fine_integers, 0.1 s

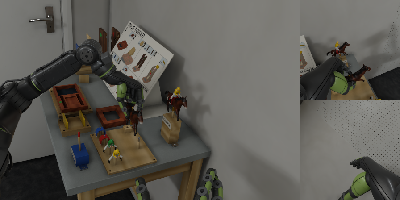R 415 26 309, 23 96 14, 90 -26 34, 96, tips 15 -12 123, 21 106 124, 4 106 125, -13 107 122, -28 104 102. L 399 450 157, 13 -44 -89, -96 -28 0, 8, tips 15 -30 124, 15 -63 125, 7 -44 63, -10 -41 56, -22 -41 51. Camera 291 -293 655, 18 84 -51, 98 -15 10
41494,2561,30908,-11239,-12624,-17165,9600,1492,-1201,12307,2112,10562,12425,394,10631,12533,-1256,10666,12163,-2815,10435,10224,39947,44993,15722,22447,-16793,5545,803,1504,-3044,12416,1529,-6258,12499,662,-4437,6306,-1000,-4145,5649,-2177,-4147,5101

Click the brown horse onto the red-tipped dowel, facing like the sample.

41461,2580,30907,-11237,-12618,-17170,9600,1492,-1200,12307,2112,10562,12425,393,10631,12533,-1256,10666,12164,-2815,10434,10224,35256,44234,16296,22418,-16782,5509,0,1603,-4351,12049,1720,-5064,12143,662,-4477,6236,-1037,-4277,5573,-2139,-4142,5089
